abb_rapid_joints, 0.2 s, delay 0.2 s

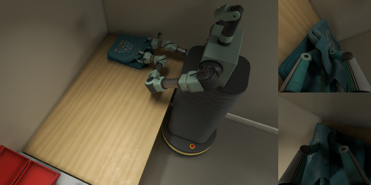R joints 7 11 -9 108 -2 -54 -136, 598 -273 111, 93 -16 -32, -31 6 -95, 5, tips 0 -10 148, 8 8 148, -8 7 147. L joints 55 3 -96 86 8 -90 -58, 598 -102 112, 94 -16 -31, 31 -5 95, 7, tips 0 15 147, 8 -5 147, -8 -5 148. Torso joints 456. Base. Camera 116 914 1297, 23 -49 -84, -92 -39 -3
T_ROB_R: MoveAbsJ [6.5,11.5,-8.5,108.2,-2.4,-54.2,-136.1], vmax, fine, tool0;
T_ROB_R: g_MoveTo 5.4;
T_ROB_R: Set_thumb [0.0,-10.0,147.6];
T_ROB_R: Set_index [8.2,7.7,147.5];
T_ROB_R: Set_middle [-7.9,7.4,147.1];
T_ROB_L: MoveAbsJ [54.9,3.4,-96.0,86.4,8.3,-90.3,-58.4], vmax, fine, tool0;
T_ROB_L: g_MoveTo 6.9;
T_ROB_L: Set_thumb [0.0,15.2,147.2];
T_ROB_L: Set_index [8.1,-5.3,147.2];
T_ROB_L: Set_middle [-8.2,-4.6,147.7];
Set_torso [456.3];
Set_base [0.0,0.0,0.0];

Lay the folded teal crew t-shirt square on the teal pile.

T_ROB_R: MoveAbsJ [3.7,12.2,-8.8,107.9,-3.5,-51.7,-135.4], vmax, fine, tool0;
T_ROB_R: g_MoveTo 7.4;
T_ROB_R: Set_thumb [0.0,9.4,137.0];
T_ROB_R: Set_index [-11.0,-6.9,133.0];
T_ROB_R: Set_middle [11.0,-6.3,132.7];
T_ROB_L: MoveAbsJ [52.2,3.0,-96.5,85.8,7.2,-91.4,-57.5], vmax, fine, tool0;
T_ROB_L: g_MoveTo 6.2;
T_ROB_L: Set_thumb [0.0,-2.3,138.3];
T_ROB_L: Set_index [-12.8,7.7,132.4];
T_ROB_L: Set_middle [14.1,7.7,131.9];
